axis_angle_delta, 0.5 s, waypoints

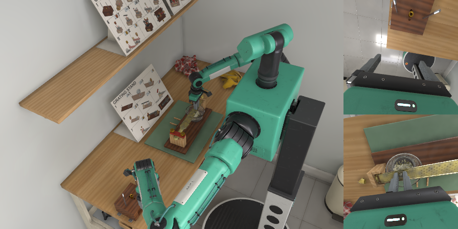R 514 -301 112, 0 0 -100, -6 100 0, 13. L 378 406 201, -1 0 -100, 1 -100 0, 110. Base. Camera -179 1010 1483, 40 -60 -69, -86 -51 -6

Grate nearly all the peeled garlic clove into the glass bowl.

right position: 0.2 -2.5 -0.2; rotation: 0.50 0.60 0.63 0.2; gripper: 1.2
left position: 0.0 0.0 0.0; rotation: 0.39 -0.54 -0.75 0.5
base: 0.0 0.0 0.0
